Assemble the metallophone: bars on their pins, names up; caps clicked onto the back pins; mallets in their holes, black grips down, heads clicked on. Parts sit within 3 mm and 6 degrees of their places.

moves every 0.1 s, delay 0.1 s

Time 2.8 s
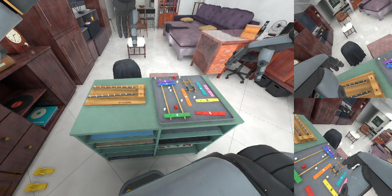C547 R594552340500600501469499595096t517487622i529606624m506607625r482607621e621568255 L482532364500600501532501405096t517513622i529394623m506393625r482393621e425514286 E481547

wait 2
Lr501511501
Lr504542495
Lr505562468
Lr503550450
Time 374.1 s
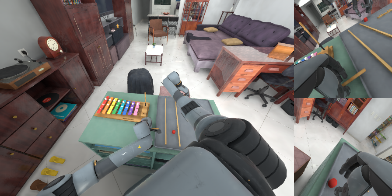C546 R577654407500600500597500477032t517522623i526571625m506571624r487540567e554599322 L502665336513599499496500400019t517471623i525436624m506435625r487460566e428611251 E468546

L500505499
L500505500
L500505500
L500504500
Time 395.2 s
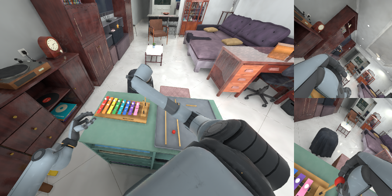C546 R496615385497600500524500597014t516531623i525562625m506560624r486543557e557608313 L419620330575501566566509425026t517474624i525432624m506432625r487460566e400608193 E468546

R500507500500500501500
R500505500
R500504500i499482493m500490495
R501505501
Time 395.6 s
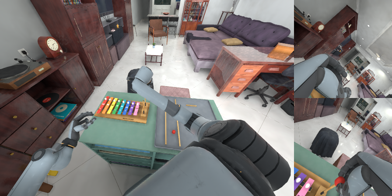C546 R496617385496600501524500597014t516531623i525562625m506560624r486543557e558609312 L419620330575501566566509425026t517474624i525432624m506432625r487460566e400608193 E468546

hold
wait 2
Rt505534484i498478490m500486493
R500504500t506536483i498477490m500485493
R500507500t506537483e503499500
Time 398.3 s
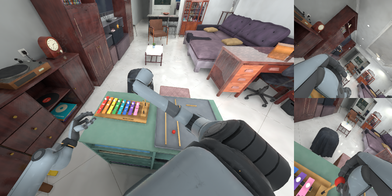C546 R496620386496600501524500597013t515531623i525562624m506559624r486543557e559609311 L419619330575501566566509425026t517474624i525432624m506432625r487460566e400608193 E468546

Rt503517495i499490497m500493497
R500504500t503514496i499491497m500495498
Rt503512497i499493498m500496498
Rt502510498m500497499
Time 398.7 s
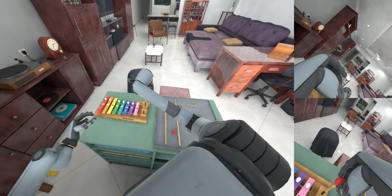C546 R496620386496600501524500597015t516530623i525562625m506560624r486543556e559609311 L419619330575501566566509425026t517474624i525432624m506432625r487460566e400608193 E468546

Rt501509498i500495498m500498499r500500501
Rt501508498
Rt501506499i500497499m500499500
Rt500502500i500499500m500499500r500500499
R501504500t500499500i500500501m500501500r500500499
Rt500499500i500501500
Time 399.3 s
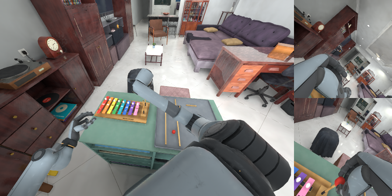C546 R496620386496600501524500597017t516528624i525563625m506560624r486543556e559609311 L419619330575501566566509425026t517474624i525432624m506432625r487460566e400608193 E468546

Rt500498500i500502500m500502500
R500502501t500498500i500502500m500503500
Rt501495500i501506500m500507500r500499502
Rt501494500i501508500m500509501r500498506
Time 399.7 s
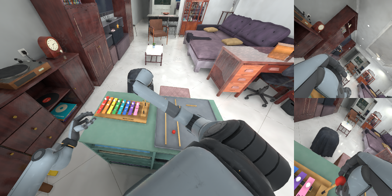C546 R496621386496600500524501597022t515526624i525565625m506563624r486543556e559609310 L419620330575501566566509425026t517474624i525432624m506432625r487460566e400608193 E468546

Rt501496500i501506500r500497506
Rr500498506
Rm500502500r500500505
Rr500500504
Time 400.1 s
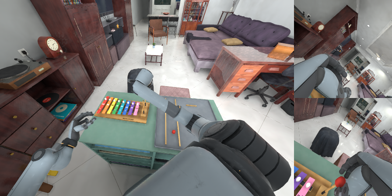C546 R496621386496600500524501597034t517521624i526572625m506571625r487540564e559609310 L419619330575501566566509425026t517474624i525432624m506432625r487460566e400608193 E468546

hold
hold
R500499500
Rt500501500
hold
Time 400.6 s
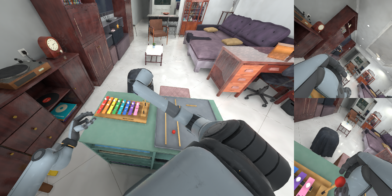C546 R496621386496600500524501597035t517521624i526572625m506572625r487540566e559609311 L419620330575501566566509425026t517474624i525432624m506432625r487460566e400608193 E468546

R500495500
R500488500
R500483500
R501480499
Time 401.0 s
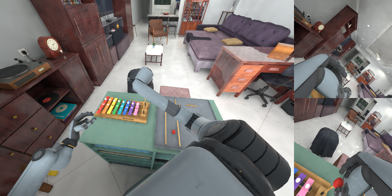C546 R496616386496600500524501597034t517522624i526572625m506572625r487540566e558608312 L419620330575501566566509425026t517474624i525432624m506432625r487460566e400608193 E468546

R505477497
R511476494500502499500e504494506
R524480487500504499500
R536488481500506499500
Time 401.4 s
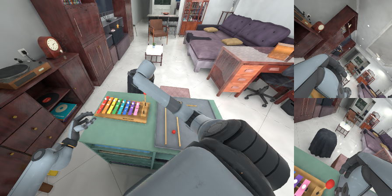C546 R502607382496600501527500596034t517522624i526572625m506572625r487540566e560607313 L419620330575501566566509425026t517474624i525432624m506432625r487460566e400608193 E468546

R543496476500507499500
R545502473499507499500
R543509472499507499500
R539514471499507498500
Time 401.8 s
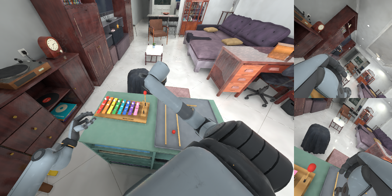C546 R518606373497600501535500594034t517522624i526572625m506572625r487540566e568609305 L419619330575501566566509425026t517474624i525432624m506432625r487460566e400608193 E468546

R534518470499506498500e528505461
R530521470499505499500
R526524471499504499500
R523527472500504499500
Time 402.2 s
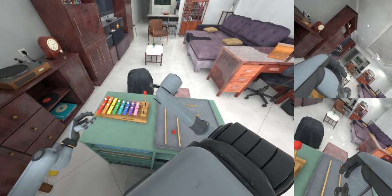C546 R534616358499600500543500590034t517522624i526572625m506572625r487540566e582613282 L419620330575501566566509425026t517474624i525432624m506432625r487460566e400608193 E468546

R519528473500503499500
R516529473499502500500
R513529474500502500500
R512530475500502499500e507493456
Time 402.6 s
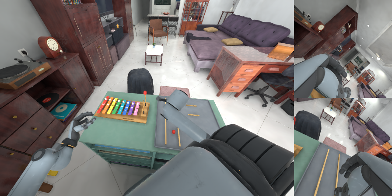C546 R540627348499600500546500589034t517522624i526572625m506572625r487540566e588611267 L419620330575501566566509425026t517474624i525432624m506432625r487460566e400608193 E468546

R510530476
R508530477500501500500
R507530478
R506530479500501500500
